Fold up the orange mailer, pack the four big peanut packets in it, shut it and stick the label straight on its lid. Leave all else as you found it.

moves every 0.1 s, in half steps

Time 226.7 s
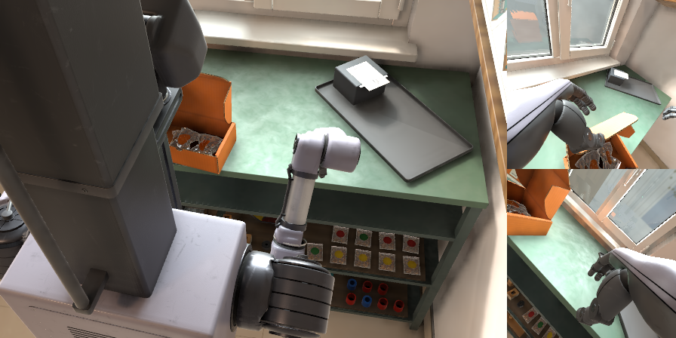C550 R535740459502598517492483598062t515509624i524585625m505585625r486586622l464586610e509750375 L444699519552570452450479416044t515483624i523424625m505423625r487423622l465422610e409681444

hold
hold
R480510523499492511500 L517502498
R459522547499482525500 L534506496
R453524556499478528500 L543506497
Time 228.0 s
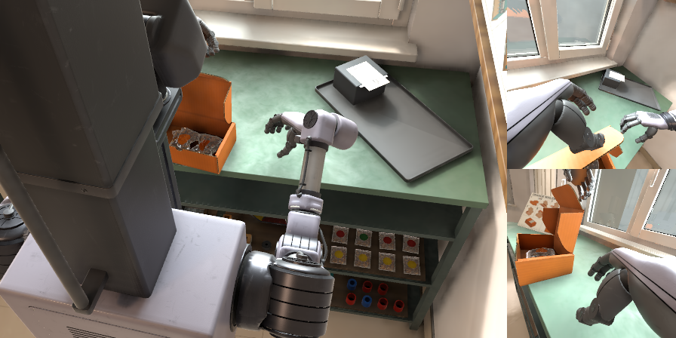C550 R508754488448585505465474590062t515509624i524585625m505585625r486586622l464586610e519738391 L466702517553570453451479415044t515483624i523424625m505423625r487423622l465422610e421687441

R450526555501480528500 L537506496
R449524551500484524500 L526510496500498500500
R447520545500488521500 L513514494
R443516532499492514500 L503516494
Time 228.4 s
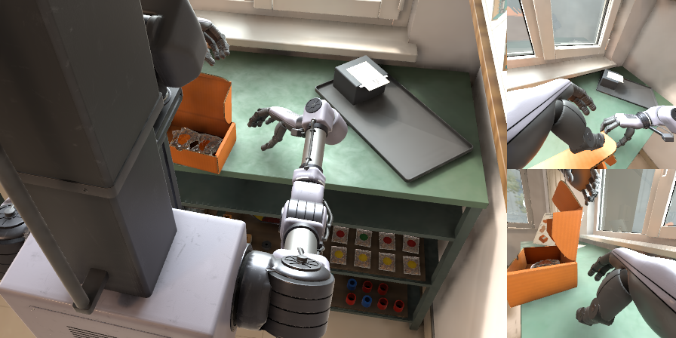C550 R496758499432574496459467585062t515509624i524585625m505585625r486586622l464586610e521724403 L472705516553570453452479415044t515483624i523424625m505423625r487423622l465422610e424690440

R445510520 L500512494
R447508513501500501500 L499510496
R451506509 L499510496
R462504502 L499510496
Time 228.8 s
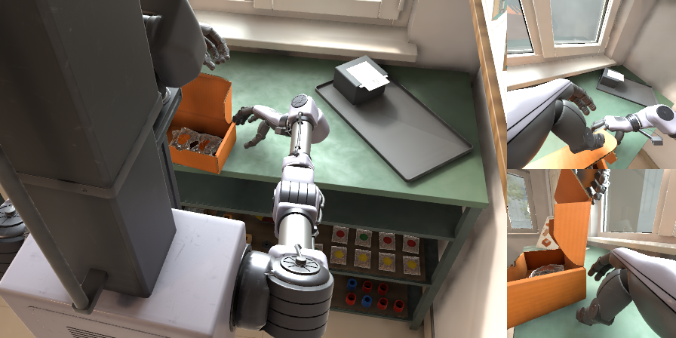C550 R485760503430572495459466585062t515509624i524585625m505585625r486586622l464586610e517717408 L472707515553570453452479415044t515483624i523424625m505423625r487423622l465422610e424693440

R472500496 L499510496
R486502494
L500502500
R500500500
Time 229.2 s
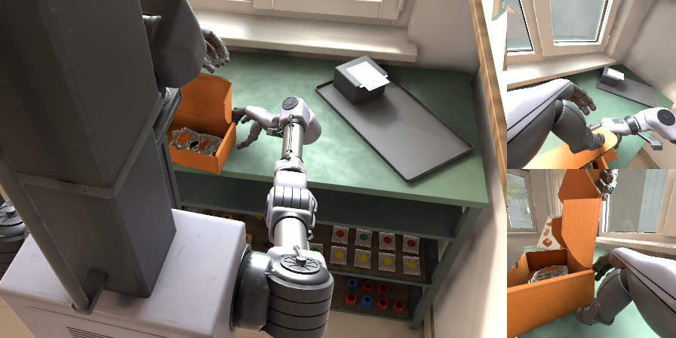C550 R481760502431572496459466585062t515509624i524585625m505585625r486586622l464586610e514720406 L471708514553570453452479415044t515483624i523424625m505423625r487423622l465422610e424694439

hold
hold
R500500497 L492506483501500499500
R499500496 L486510467504500499500
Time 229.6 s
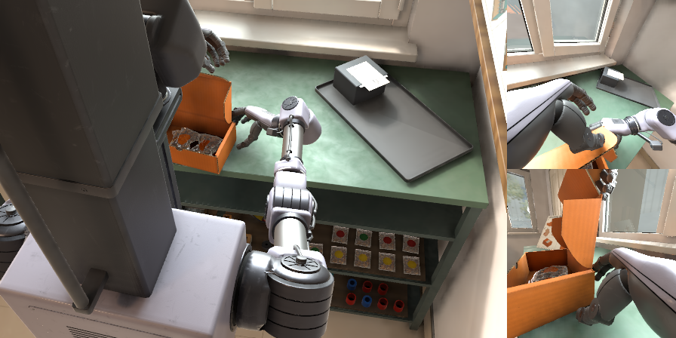C550 R481760502431572496459466585062t515509624i524585625m505585625r486586622l464586610e514721406 L471708513554571454452480414044t515483624i523424625m505423625r487423622l465422610e423697438

L484516455506500497500
L483516448507500496500
L482518444507502496500
L480522442510502496500t499501500
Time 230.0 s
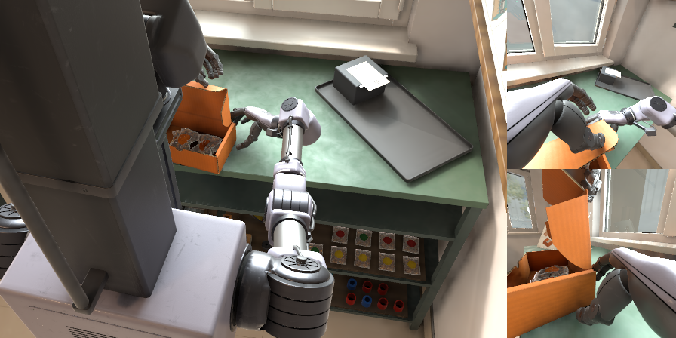C550 R481760501431572496459466585062t515509624i524585625m505585625r486586622l464586610e514722405 L467712502555572458452486413044t516482624i523424625m505423625r487423622l465422610e421715432

L482530441512502495500
L482534441516502494500
L480540442522502491500
L483542448526502490500t498502501
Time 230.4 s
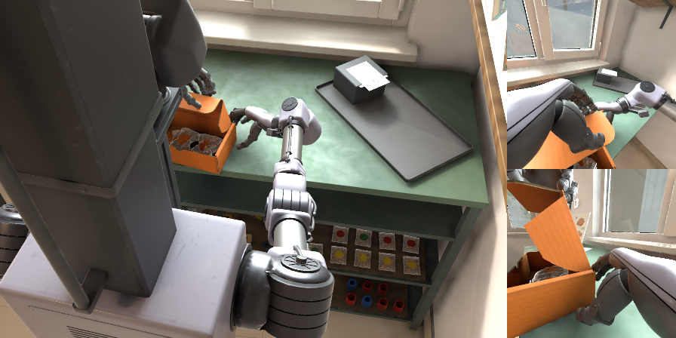C550 R481760501431572496459466585062t515509624i524585625m505585625r486586622l464586610e514721405 L463718490559574468451500413044t516482624i523424625m505423625r487423622l465422610e416733420

L487542458530500489500
L489540467533500489500
R500500497 L492538473535500488500
L493538477535502488500
